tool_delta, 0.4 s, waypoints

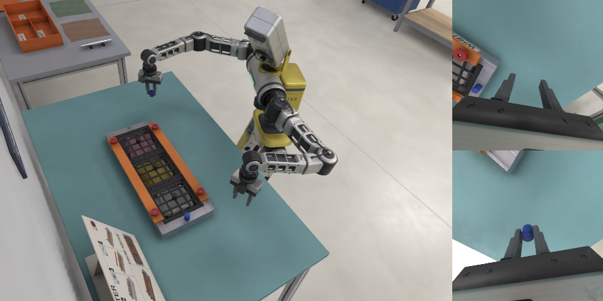R -279 1149 1457, 0 100 0, -100 0 9, 23. L 168 1115 790, -4 100 -7, 85 0 -53, 50. Base. Camera 1267, 7 73 68, 100 -9 0

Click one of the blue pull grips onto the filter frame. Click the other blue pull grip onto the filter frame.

R501500500500500500487 L500500500 B500500636
